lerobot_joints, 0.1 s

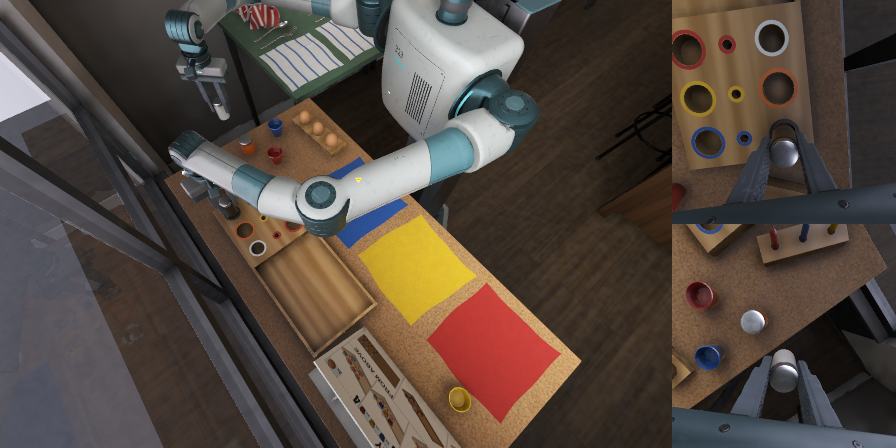R joints 79 62 -71 109 88 -101 -7, 556 -390 149, 0 0 -100, 80 -61 0, 35. L joints 87 -1 -91 63 -93 87 -18, 682 -88 79, 0 0 -100, 99 14 0, 35. Torso joints 665. Base. Camera 629 463 892, -22 -37 -91, -86 52 -1
{"right_j1.pos": 79.3, "right_j2.pos": 61.8, "right_j3.pos": -70.7, "right_j4.pos": 108.9, "right_j5.pos": 88.0, "right_j6.pos": -100.8, "right_j7.pos": -6.7, "right_grip.pos": 27, "left_j1.pos": 86.5, "left_j2.pos": -0.6, "left_j3.pos": -90.6, "left_j4.pos": 62.8, "left_j5.pos": -93.1, "left_j6.pos": 87.5, "left_j7.pos": -18.2, "left_grip.pos": 28, "t1.pos": 665.2, "forward.pos": 0.0, "left.pos": 0.0, "turn_left.pos": 0.0}

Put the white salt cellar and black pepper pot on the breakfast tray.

{"right_j1.pos": 79.3, "right_j2.pos": 61.8, "right_j3.pos": -70.7, "right_j4.pos": 108.9, "right_j5.pos": 88.0, "right_j6.pos": -100.8, "right_j7.pos": -6.7, "right_grip.pos": 24, "left_j1.pos": 86.3, "left_j2.pos": -0.8, "left_j3.pos": -90.7, "left_j4.pos": 62.4, "left_j5.pos": -93.3, "left_j6.pos": 87.2, "left_j7.pos": -18.4, "left_grip.pos": 25, "t1.pos": 665.3, "forward.pos": 0.1, "left.pos": -0.1, "turn_left.pos": 0.0}
